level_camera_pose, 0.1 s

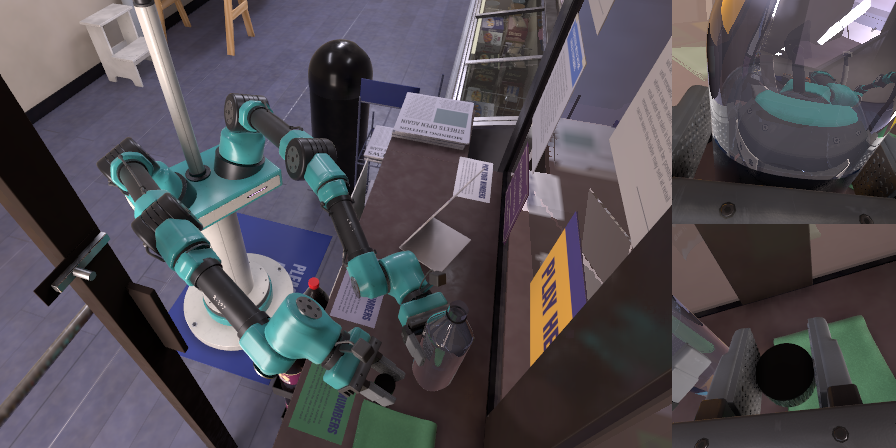R 95 694 260, 83 39 -41, -44 0 -90, 34. L 214 745 354, 35 1 -94, -94 0 -35, 94. Camera 1801, 1 74 67, 100 -1 0
R524673315583539459456500410034 L554686338535501406406500465094

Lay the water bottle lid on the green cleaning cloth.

R524687312581542458454500411000 L552686344535500406406500465094
